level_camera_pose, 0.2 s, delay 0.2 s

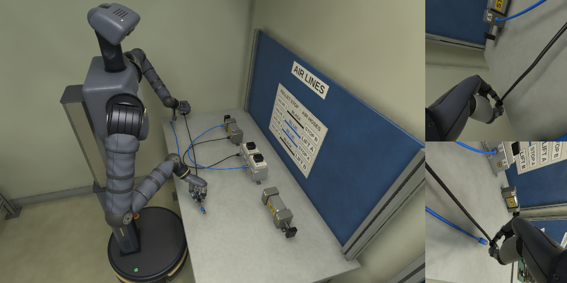R -32 928 681, 9 84 -54, 99 0 16, 4, tips 16 33 124, 16 60 125, 7 44 66, -9 40 58, -21 40 53. L -164 928 1390, -15 81 57, -97 0 -26, 4, tips 15 -32 124, 16 -58 125, 7 -44 67, -10 -40 59, -21 -40 53. Base. Camera 1854, 2 64 76, 100 -3 0
R492732420509584446599500516004t500500500i500500500m500500500r500500500l500500500 L459732598485581557403500474004t500500500i500500500m500500500r500500500l500500500 B500500500

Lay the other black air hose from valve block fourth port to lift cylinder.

R483728408513584447597500524000t501510497i502490497m500500497r499501499l500501498 L438728583485581557403500474000t502479492i504520491m500499496r500498498l500499499
